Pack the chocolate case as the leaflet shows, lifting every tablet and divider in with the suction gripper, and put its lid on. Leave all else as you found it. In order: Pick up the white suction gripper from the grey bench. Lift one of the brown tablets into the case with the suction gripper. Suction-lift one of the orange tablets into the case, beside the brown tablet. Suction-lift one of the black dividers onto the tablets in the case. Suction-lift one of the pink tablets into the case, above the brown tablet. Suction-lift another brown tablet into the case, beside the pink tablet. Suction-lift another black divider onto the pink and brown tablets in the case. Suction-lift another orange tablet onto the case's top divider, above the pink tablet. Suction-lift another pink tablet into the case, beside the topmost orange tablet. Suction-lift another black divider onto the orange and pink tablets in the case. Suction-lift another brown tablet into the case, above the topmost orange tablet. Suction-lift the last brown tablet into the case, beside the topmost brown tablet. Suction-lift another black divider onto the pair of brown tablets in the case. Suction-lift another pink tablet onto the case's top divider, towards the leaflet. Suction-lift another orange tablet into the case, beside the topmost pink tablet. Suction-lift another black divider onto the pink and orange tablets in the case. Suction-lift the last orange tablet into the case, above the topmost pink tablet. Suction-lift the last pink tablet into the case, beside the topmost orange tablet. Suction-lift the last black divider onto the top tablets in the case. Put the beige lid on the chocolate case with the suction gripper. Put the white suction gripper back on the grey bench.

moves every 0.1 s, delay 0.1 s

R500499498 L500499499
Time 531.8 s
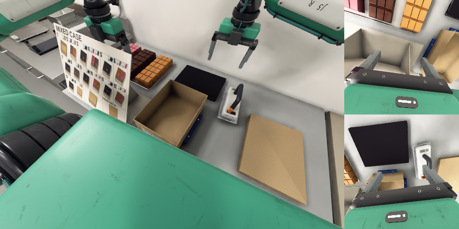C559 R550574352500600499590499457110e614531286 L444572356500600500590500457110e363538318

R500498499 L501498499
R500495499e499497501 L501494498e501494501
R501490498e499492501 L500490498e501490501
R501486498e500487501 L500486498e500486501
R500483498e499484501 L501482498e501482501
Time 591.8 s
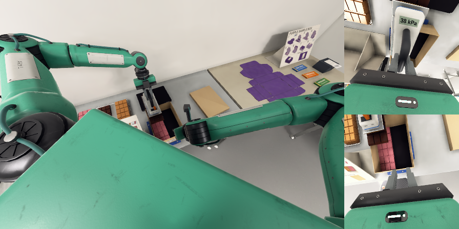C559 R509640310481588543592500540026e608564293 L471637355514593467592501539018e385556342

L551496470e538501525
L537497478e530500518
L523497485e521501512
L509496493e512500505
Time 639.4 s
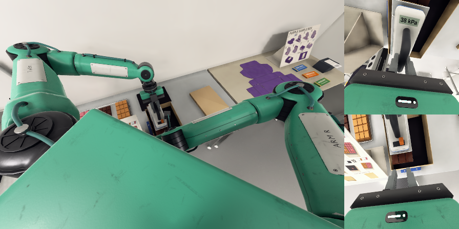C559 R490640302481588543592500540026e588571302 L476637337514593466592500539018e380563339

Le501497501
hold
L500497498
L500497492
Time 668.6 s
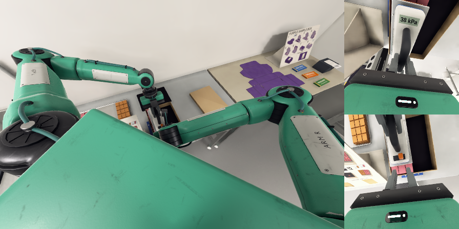C559 R486649312482588543592500539026e584577302 L476645332515593466592500540018e380568338

R492518517 L498513498
R492508505 L500504498
R492502497
R491499494
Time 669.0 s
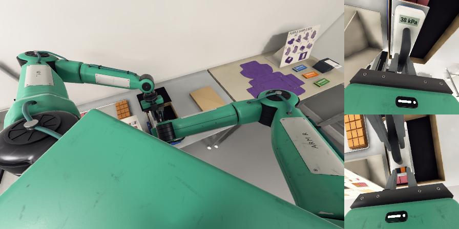C559 R482655316482588543592500539026e581579302 L476649332515593466592500540018e381570338

R490499494
R493499496 L500498499
hold
R501499498
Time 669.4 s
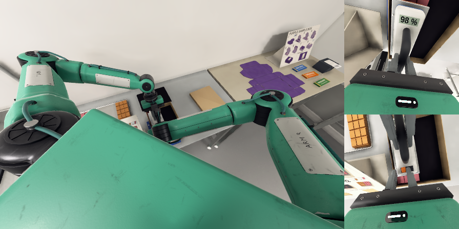C559 R479655315482588543592500539026e578580303 L476649332515593466592500540018e381570338

hold
hold
hold
R501493499 L500492499
R502487499 L500486499
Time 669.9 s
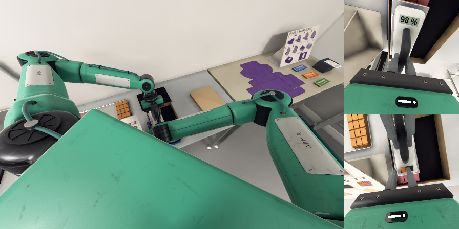C559 R479655315482588543592500539026e578580303 L476649332514593466592500540018e381569338

R506480501 L500478498
R511476503 L501475498e497490499
R514481504 L501481498e499492500
R513490503 L501490499e500497500
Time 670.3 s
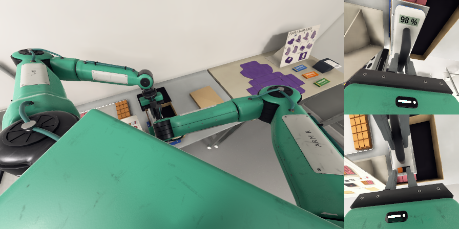C559 R483646317482588543592500539026e583574303 L476641332515593466592500540018e380566338

R509496502 L500495499e500499500
R505498497 Le502498501
R506499486
R510500475
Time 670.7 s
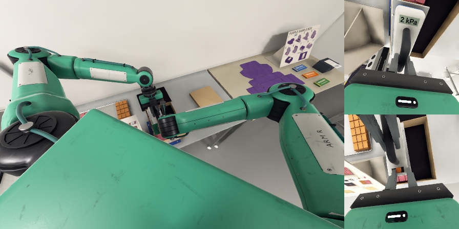C559 R486645316482588543592500539026e586573302 L476640332514593466592500540018e379565337

R513500468 L499498501
R514499468 L498497507
R511499478 L492497518
R508499490 L485498529500501500500
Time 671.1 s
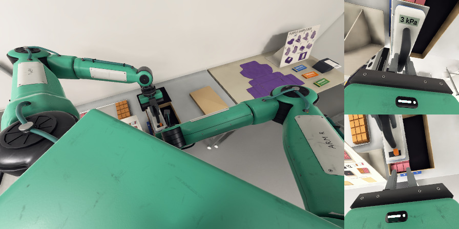C559 R491645304482588543592500539026e589574301 L474640335514593466592500540018e378565337

R509497499e511500496 L474499537
R513496503 L463499542
R519495506 L453497540
R523493507 L445497536
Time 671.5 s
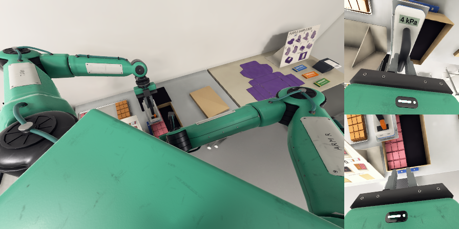C559 R496644304482588543592500539026e596572298 L461640352514593465592500539018e372563330

R524492507 L441499534
R523493508 L441501534
R520494507 L441505532
R515495505 L443510526
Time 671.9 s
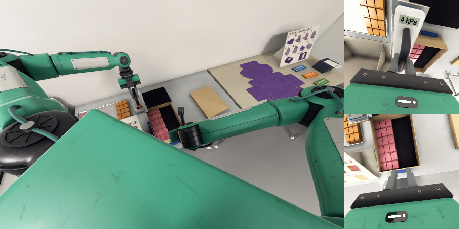C559 R506641309482588543592500539026e606567295 L435641367514593465592500539018e364562322

R509497502 L448515515501501501500
R504498500 L453518503
R502499499 L461517493
L467515488
